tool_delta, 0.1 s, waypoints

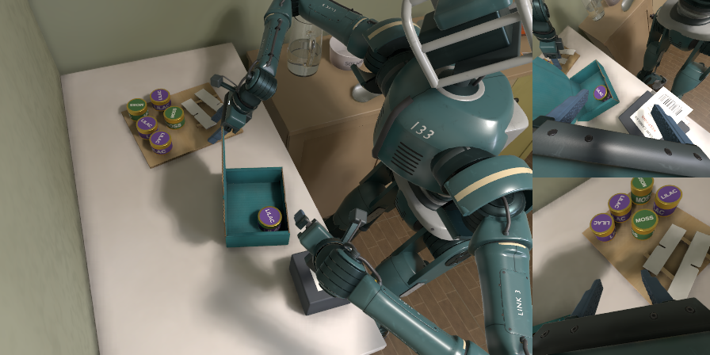R -106 884 816, -58 81 4, 5 -2 100, 68. L 141 787 438, 0 70 71, 73 49 -48, 110. Base. Camera 961, 3 80 59, 100 -4 0

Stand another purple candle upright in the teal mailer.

R561518544497500508500 L499499500499501499500 B500500500
